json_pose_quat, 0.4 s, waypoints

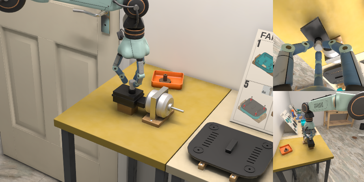R 446 495 968, 0 0 -100, 73 69 -1, 25, tips 0 -22 145, 17 10 146, -17 10 146. Camera 1320 -379 1650, -60 62 -50, 70 71 3
{"arm": {"position": [0.446, 0.495, 0.968], "rotation": [0.001, -0.395, -0.919, 0.003], "gripper": 0.025, "thumb": [0.000, -0.022, 0.145], "index": [0.017, 0.010, 0.146], "middle": [-0.017, 0.010, 0.146]}}

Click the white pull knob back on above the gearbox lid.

{"arm": {"position": [0.443, 0.493, 0.997], "rotation": [0.005, -0.392, -0.920, 0.002], "gripper": 0.050, "thumb": [0.000, -0.033, 0.146], "index": [0.029, 0.017, 0.147], "middle": [-0.028, 0.016, 0.147]}}
